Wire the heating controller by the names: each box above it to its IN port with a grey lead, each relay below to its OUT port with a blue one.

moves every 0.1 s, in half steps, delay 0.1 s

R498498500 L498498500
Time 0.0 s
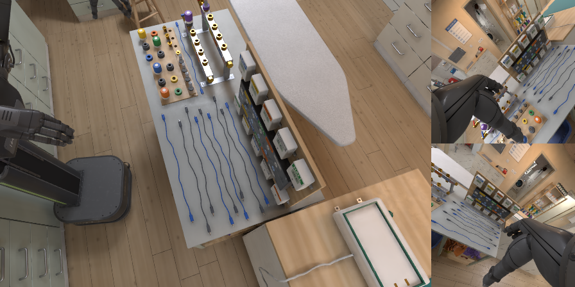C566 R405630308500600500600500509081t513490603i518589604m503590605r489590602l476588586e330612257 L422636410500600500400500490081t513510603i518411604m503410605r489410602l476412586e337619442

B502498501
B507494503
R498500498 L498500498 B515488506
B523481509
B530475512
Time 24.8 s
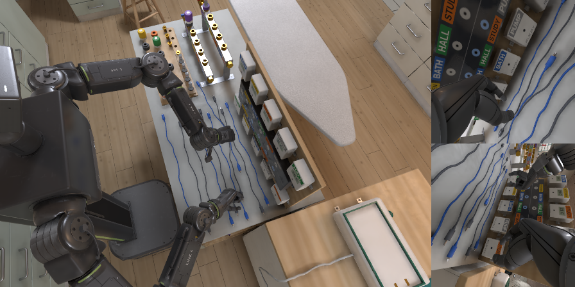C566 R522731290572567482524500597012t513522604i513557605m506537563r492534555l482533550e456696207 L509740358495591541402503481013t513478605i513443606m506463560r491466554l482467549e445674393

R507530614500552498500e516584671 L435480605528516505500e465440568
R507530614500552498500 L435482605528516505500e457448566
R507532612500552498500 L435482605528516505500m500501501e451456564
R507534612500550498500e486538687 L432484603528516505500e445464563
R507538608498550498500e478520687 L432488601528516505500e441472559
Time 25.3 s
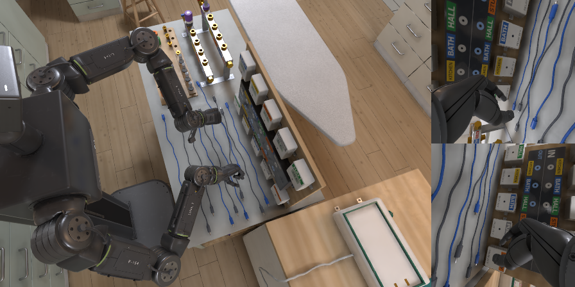C566 R524737312560568458557500582012t513522604i513557605m506537563r492534555l482533550e458713241 L496736380498581558400503493013t513478605i513443606m506463562r491466555l482467550e437661407

R506542600498548498500 L436492595526516503500e434486555
R506544588500542498500e497476650 L442498587524514503500e436494549
R503544566500532498500e509466612 L453506570520510503500
R502540542500522498500e515466575 L466512552514508501500
R503528518e514476541 L479512529508504502500
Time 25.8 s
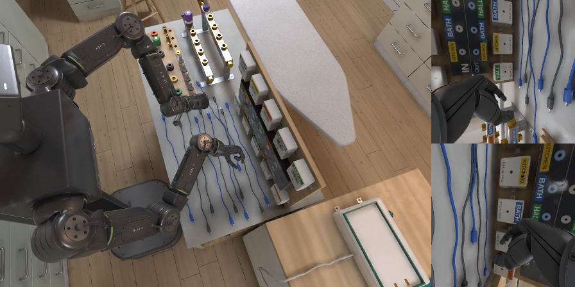C566 R524746331544567440580501560012t513522604i513557605m506537563r492534555l482533550e456713274 L484735400503570571400501504013t513478605i513443606m506463562r491466555l482467550e424658419

hold
R500506500502502500500
R500500498
hold
hold
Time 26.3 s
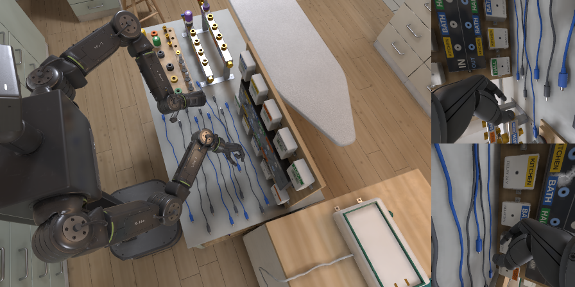C566 R525750334541566438583501555012t513522604i513557605m506537563r492534555l482533550e457710279 L482737404504567574400500506013t513478605i513443606m506463562r491466555l482467550e421658420

hold
hold
R502500494 L500496496
hold
hold
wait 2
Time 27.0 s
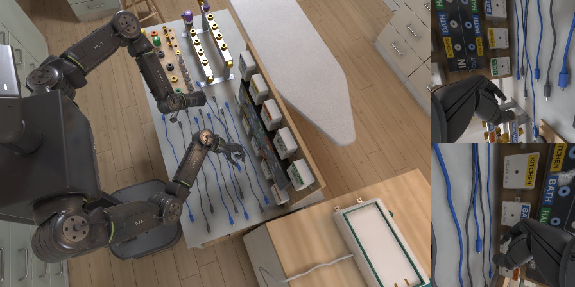C566 R525750334541567438583500555012t513522604i513557605m506537563r492534555l482533550e458710279 L482736404504568574400500506013t513478605i513443606m506463562r491466555l482467550e421658420

R500512498500510500500
R500528498500522500500
R500538498500528500500
R500540498502528500500
R500538498502524498500e504464554
R498536496502516500500e510466548
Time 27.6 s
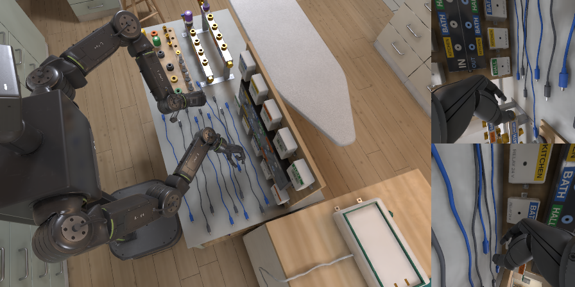C566 R525755334533567433590500544012t513522604i513557605m506537563r492534555l482533550e457707287 L482736404504568574400500506013t513478605i513443606m506463562r491466555l482467550e421658420

R500532496500510500500e508468540 L500498496
R500528496e503474532
Re501484522
hold
hold
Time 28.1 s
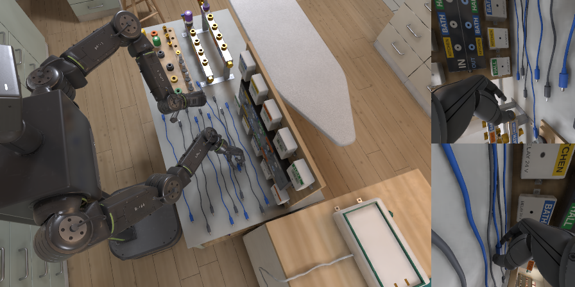C566 R525762334527567431593500537012t513522604i513557605m506537563r492534555l482533550e458702294 L482737404504567574400500506013t513478605i513443606m506463562r491466555l482467550e421658420

Rt500502500
R498500496t501507499i501495499m500500499r500500499l501500499
Rt501508499i501494499m500500497r500500497l501500498
R498500496500500498500t501509498i501491498
R498500496498500498500t501509497i501490497m500500497l501500498
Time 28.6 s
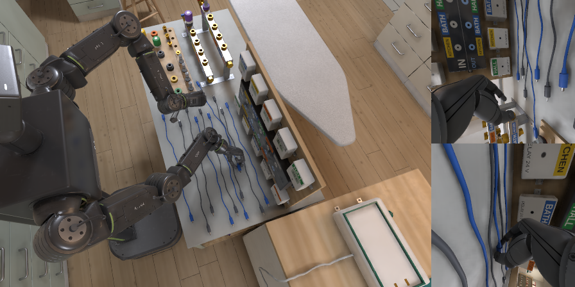C566 R525762334527567431593500537005t513528604i513554604m506537561r492534554l482533549e458702294 L482736404504568574400500506013t513478605i513443606m506463562r491466555l482467550e421658420

Rt501510497i501489497m500500497r500500498l501500498
R498498496500500500500t502511496i502488496r500500498
Rt501504499i501495499m500500497r500500498l500500498e508492500
R498500496500500500500t501503499i501496499r500500498l500500498
Rt501504499i501495499m500500497r500500498
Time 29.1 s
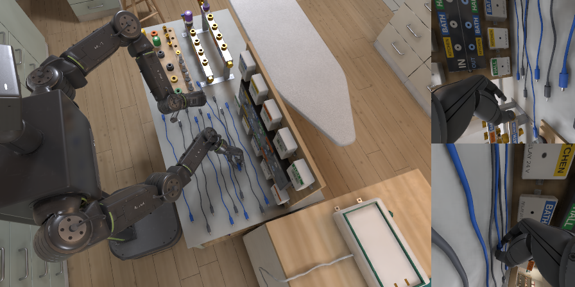C566 R525762334528566430593500537001t513530603i513551604m506537556r492533551l483533546e458701294 L482736404504568574400500506013t513478605i513443606m506463562r491466555l482467550e421658420

R498498496502500500500r500501498l500500498
R498496494502500502500t501507498i501493498m500500498l500501499 L500500500
R501488486t501509497i501491497m500501498l500501499 L504504502502498500500
R505482474502500502500t501511496i502489496r499501499e504524460 L508510504502496500500
R512474457t501505498i501495498l500501499e494540446 L512518507
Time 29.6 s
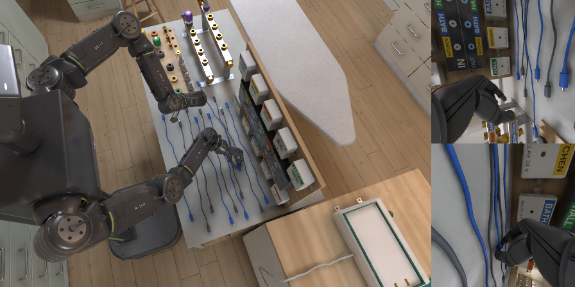C566 R525762333528567431593500537002t513530603i513551604m506537553r492534548l482534544e459701293 L483737404504567574400500505013t513478605i513443606m506463562r491466555l482467550e422658420

R519474437t501504499i501497499e487548435 L517524511500494498500
R526474415t501506498i501494498r500501499e489548424 L521530515500492498500
R530478403t501508497i501492497e494540418 L525534517500490498500
R531484397t501510497i501490497r500501499e500532414 L527538519500490500500
R530488401t501512496i502488496 L525536519500490500500
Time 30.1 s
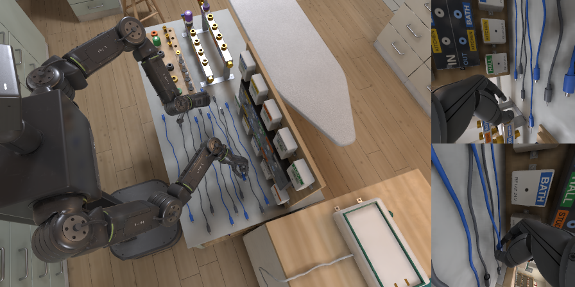C566 R529757321527568432593500537002t513530603i514551604m506538553r491535547l482535543e458710279 L486742407501567574400500501013t513478605i513443606m506463562r491466555l482467550e425662418

R526492411t501514495i502486495 L523532517500490500500
R521494427t501514494 L519526513
R516498445t502516494i503484494 L513520511502494500500
R510498464t501510497i502490497 L508514508
R505498478t501504499i501494498
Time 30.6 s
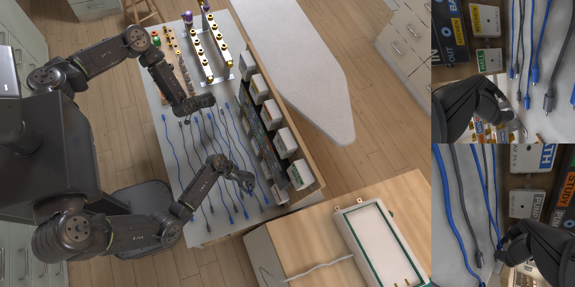C566 R535756304527567431593500537001t513531603i515550604m506538553r491536547l482535543e458714265 L491749411496567574400500494013t513478605i513443606m506463562r491466555l482467550e428666414

Rt501505499i499494498
hold
Rt501507498
hold
hold
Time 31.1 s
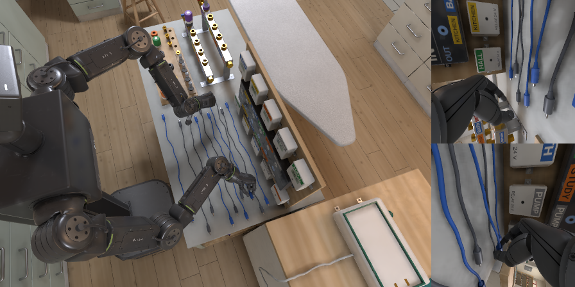C566 R536756302527567431593500537002t513529604i513551604m506538553r491536547l482535543e458714263 L491750411495567575400500494013t513478605i513443606m506463562r491466555l482467550e429667414

hold
R498500500
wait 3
L500508498500490498500
L504518498500478498500
R498498498 L506526498500468500500
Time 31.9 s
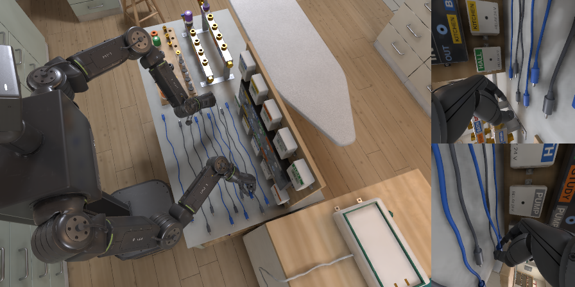C566 R536756302527567431593500537002t513529604i513551604m506538553r491536547l482535543e458714263 L491751412494567574400500491013t513478605i513443606m506463562r491466555l482467550e429667413

L508528498500466500500
L506528496500466500500
L504528496500470498500
L502528498500476498500
L500530498500484500500
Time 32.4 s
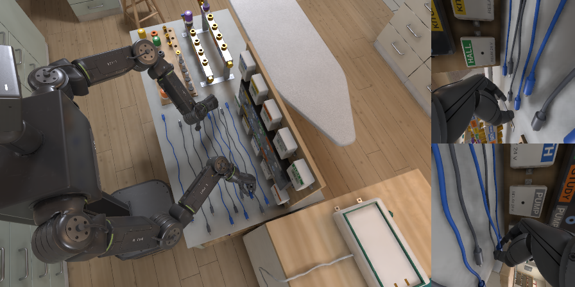C566 R536756302527567431593500537002t513529604i513551604m506538553r491536547l482535543e458714263 L492756411478567571404500470013t513478605i513443606m506463562r491466555l482467550e434675406

L500530498500490500500e513522473
L500526498
L500518498
hold
hold
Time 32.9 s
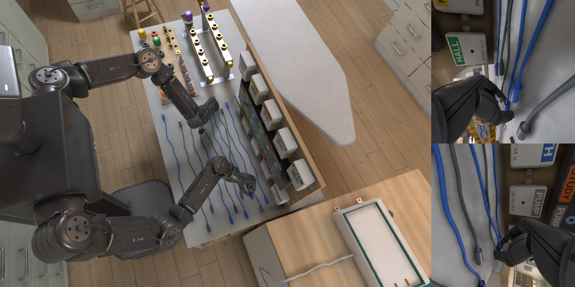C566 R536756302527567431593500537002t513529604i513551604m506538553r491536547l482535543e458714263 L493762411473567569407500463013t513478605i513443606m506463562r491466555l482467550e436679402

hold
Lt500497500i500505500
L498500500502500502500t500495500i500507500
L498500500502500500500i500508500
L498500500500500500500t500495500i501508499
Lt500495500i501509499
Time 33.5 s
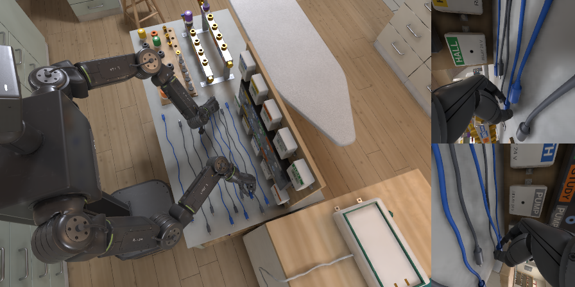C566 R536756302527567431593500537002t513529604i513551604m506538553r491536547l482535543e458714263 L493762411473566570407500463008t512475605i513446606m506464562r491466555l482467550e436679401

L498500498500500500500t500495500i501509499
Lt501497499i501507498
R498496500 L496498498498500500500t502489496i503515494m500500498r500500498l500500499
R498486500 L496490498498502500500t503481492i504521490m500500497l500500498
R496474502500496498500 L496480498498504500500t503477491i504522489r500500497
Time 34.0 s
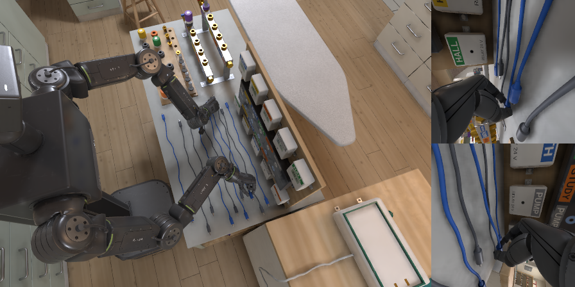C566 R536756302527567431593500537002t513529604i513551604m506538553r491536547l482535543e458714263 L493762411473566570407501463003t512473605i513452607m506463562r491466555l482467550e436680401

R492466504500490498500 L498472498498512500500t502481493i503518492m500500497l501500498
R488462507500480500500 L498464496500522500500t501488496i501512496m500500497r500500498l501500498
R485458513500470500500 L498458492500532500500t502490497i501509497r500500498
R479454519500464500500 L496454490500538500500m500500497r500500498l500500498e480454539
R473456529500458500500e483512469 L495450486500544500500i502511496r500500498l500500498e476448541
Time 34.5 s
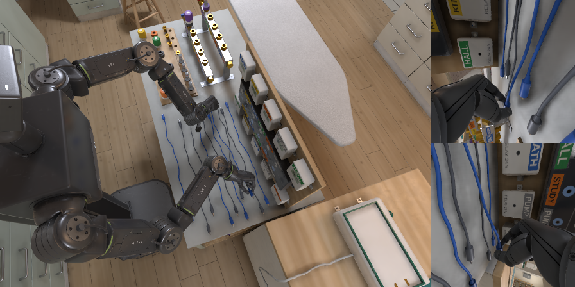C566 R535750304534567434589500545002t513529604i513551604m506538553r491536547l482535543e458715259 L493757411480567571404500473002t512472604i513451606m506463557r492466552l483467547e434675406

R468458537500456500500t502508497i501493498e473518479 L495448482498548500500m500500498r500500498e470450543
R464464542500454500500t502507498i501494498e467520485 L495448480498550500500t502489496i502512495m500500498r500499498l500499498e456462548
R460470546500454500500e475514483 L495448478498550500500e442478549
R460476548500452500500t501509497i501491497 L497448476500550500500t502486495i502513495m500499498e438484547
R460480550500452500500t501507498i501494498 L499448476500550500500t502484494i502515494r500499499l500499499
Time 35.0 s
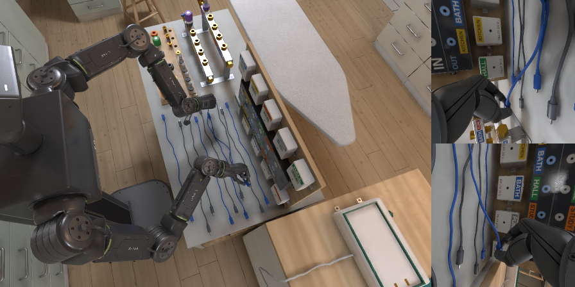C566 R529742312552567447571500570002t514530604i513551604m506538553r491536547l482535543e453718253 L493747408504568573400500506002t512472604i514452606m506463554r492466549l482466544e426666416

R462484550500452500500t501509497i501492497 L501448474500550500500t503482494i503517493
R464488552502452502500t501511497i502490497 L501450472500552500500t503481493i504519492r500499499e443480535
R466490554502452502500t501513496i502488496 L501452470500552500500t503479492i502521490r500499499
R468490555502454502500t501515495i502486495 L501452470500552500500t505480492i499522489
R472494555500454500500t502516493i503483493 L503454470498550500500t506480492i504521490
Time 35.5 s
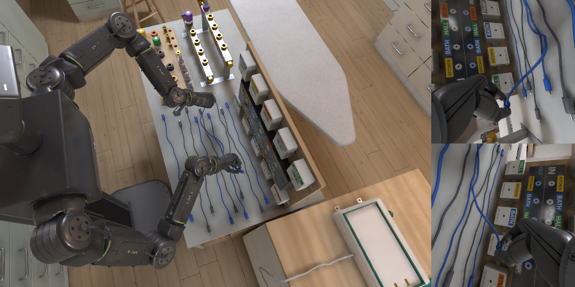C566 R522739323566567468544500590001t513530604i514551605m506538553r491536547l482535543e454717249 L494737402529568567409500540001t511471604i513452606m506462553r492465547l482465543e415662423

R474494555500454500500t502517493i503482493 L505456470498550500500
R477498557502452500500 L509456468498550500500
R478500557502452502500 L510458466500550500500
R481500559502452502500 L512460465500550500500
R483502559500452502500 L514462465498552500500
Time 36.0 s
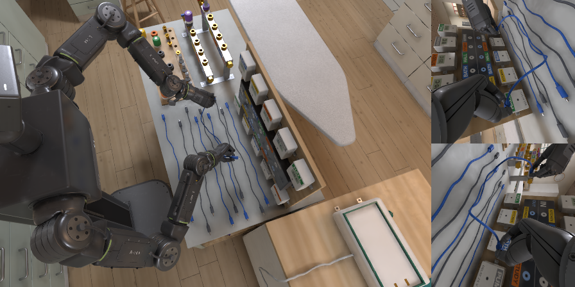C566 R517738336573567491512500599001t512531604i515550605m506538553r491536547l482535543e458714247 L496728396551568552428500570002t513471604i514452606m506462553r492464547l482465543e408656427

R485504559500452502500 L516462465498552500500
R489506561502452502500t504518493 L518464465498550500500
R491510566502456502500 L528466461500546500500
R497514576502462502500 L540470456500540500500t503482493i503518492
R510522592 L562480455500528500500t502489496i501512496
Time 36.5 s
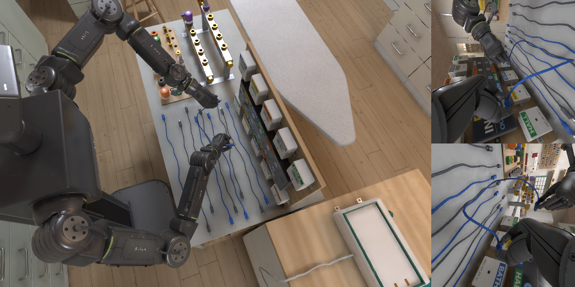C566 R514740350572568515479500598001t513531604i515551605m506538553r491536547l482535543e467708250 L501721388566569531457500590002t513471604i514452606m506462553r492464547l482465543e409649427

R522528601500486500500e527464605 L578492460t502490497i502509497
R536532594e519464611 L583504470
R543532578e515460605 L573514483t501489496i502511496
R543528556e510464588 L558516489t501486495i502514495
R536520536e507468568 L542514496t501484495i502516494
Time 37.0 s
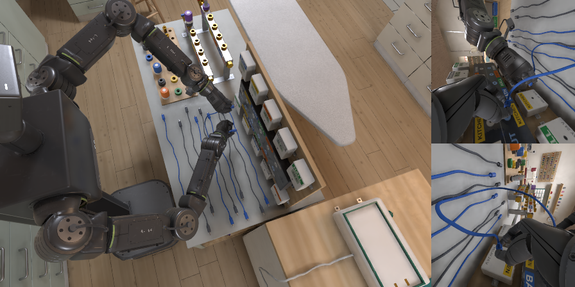C566 R519746369569569523468500595001t513531604i515551605m506538553r491536547l482535543e472701268 L516720381569569523469500595003t514472604i514451606m506462553r492464547l482465543e423647420

R521510519e504478544 L524508497t502483494i503518493
R510504506e501486524 Lt501489497i502511496
R502500500t504514494i501485494e501494512 L502500496t501490497
Rt504508497i500491497e500496506
Rt503506498i499493498 Li501510497
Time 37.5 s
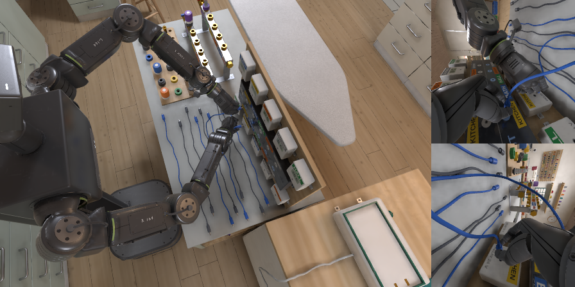C566 R524749374569568523468500595001t513531604i515551605m506538553r491536547l482535543e472697277 L521722381569569523468500595003t514472604i514451606m506462553r492464547l482465543e427650417

Rt502507498
hold
Rt500508498i501492498
R496496496
hold
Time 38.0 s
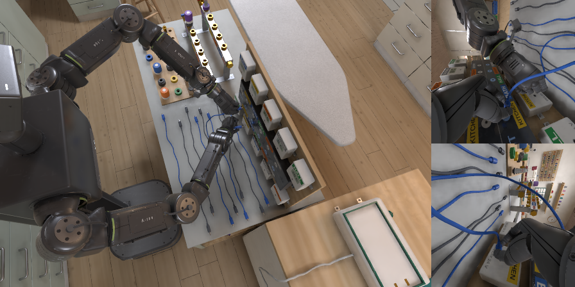C566 R524749374569568523468500595002t515530604i513551605m506538553r491536547l482535543e472697277 L521722381569569523468500595003t514472604i514451606m506462553r492464547l482465543e427650417

hold
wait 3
L500498498
Rt499509497
hold
hold
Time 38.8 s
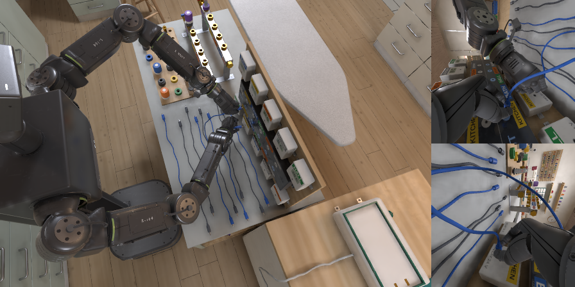C566 R524749374569568523468500595002t515530604i513551605m506538552r491536547l482535543e472697277 L521722381569569523468500595003t514472604i514451606m506462553r492464547l482465543e427650417

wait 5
Le496516502
Le486534509
L498498496e473564515
Le459598520
Rt501508497i502491497 Lt500490497e463588520
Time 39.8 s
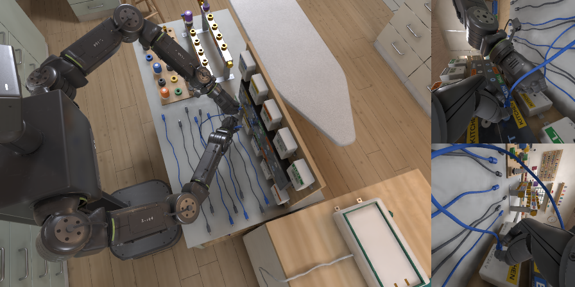C566 R524749374569568523468500595002t513530604i513551605m506538552r491536547l482535543e472697277 L521722381569569523468500595003t514472604i514451606m506462553r492464547l482465543e427650417

Re500498502 Le435664519
R498498496 Le429680513
L482498497t501488496i502513495
Lt499486495i502515494
Lt501484494i503517493
